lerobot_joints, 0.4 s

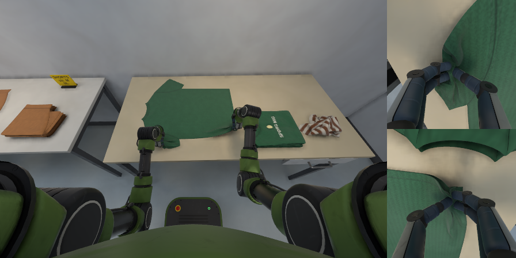R joints 9 14 93 15 -70 158, 612 -275 846, 0 0 -100, -98 -22 0, 0, tips 0 -6 141, 12 8 144, -12 10 145. L joints 0 -4 110 8 -67 168, 502 209 815, -1 0 -100, 98 -20 -1, 1, tips 0 10 142, 12 -9 143, -12 -9 144. Torso joints 614. Base. Head 0 57. Camera 102 0 1606, 54 0 -84, 0 -100 0
{"right_j1.pos": 8.7, "right_j2.pos": 14.3, "right_j3.pos": 93.5, "right_j4.pos": 14.6, "right_j5.pos": -70.3, "right_j6.pos": 158.4, "right_grip.pos": 0, "right_thumb_x.pos": 0.0, "right_thumb_y.pos": -6.5, "right_thumb_z.pos": 140.6, "right_index_x.pos": 11.5, "right_index_y.pos": 8.3, "right_index_z.pos": 144.0, "right_middle_x.pos": -11.5, "right_middle_y.pos": 10.5, "right_middle_z.pos": 144.6, "left_j1.pos": 0.3, "left_j2.pos": -3.7, "left_j3.pos": 110.0, "left_j4.pos": 8.1, "left_j5.pos": -67.4, "left_j6.pos": 167.9, "left_grip.pos": 1, "left_thumb_x.pos": 0.0, "left_thumb_y.pos": 9.5, "left_thumb_z.pos": 141.9, "left_index_x.pos": 11.5, "left_index_y.pos": -8.7, "left_index_z.pos": 143.5, "left_middle_x.pos": -11.5, "left_middle_y.pos": -9.0, "left_middle_z.pos": 143.6, "t1.pos": 614.0, "forward.pos": 0.0, "left.pos": 0.0, "turn_left.pos": 0.0, "pan.pos": 0.1, "tilt.pos": 57.4}

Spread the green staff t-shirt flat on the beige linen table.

{"right_j1.pos": 8.7, "right_j2.pos": 14.4, "right_j3.pos": 93.3, "right_j4.pos": 14.6, "right_j5.pos": -70.3, "right_j6.pos": 158.4, "right_grip.pos": 0, "right_thumb_x.pos": 0.0, "right_thumb_y.pos": 11.9, "right_thumb_z.pos": 130.2, "right_index_x.pos": 11.5, "right_index_y.pos": -9.5, "right_index_z.pos": 135.1, "right_middle_x.pos": -11.5, "right_middle_y.pos": -8.5, "right_middle_z.pos": 135.6, "left_j1.pos": 0.3, "left_j2.pos": -3.7, "left_j3.pos": 109.6, "left_j4.pos": 8.1, "left_j5.pos": -67.2, "left_j6.pos": 167.9, "left_grip.pos": 16, "left_thumb_x.pos": 0.0, "left_thumb_y.pos": 20.1, "left_thumb_z.pos": 144.8, "left_index_x.pos": 11.5, "left_index_y.pos": -19.2, "left_index_z.pos": 146.1, "left_middle_x.pos": -11.5, "left_middle_y.pos": -18.8, "left_middle_z.pos": 146.3, "t1.pos": 613.7, "forward.pos": -0.1, "left.pos": -0.2, "turn_left.pos": 0.0, "pan.pos": -0.1, "tilt.pos": 57.5}
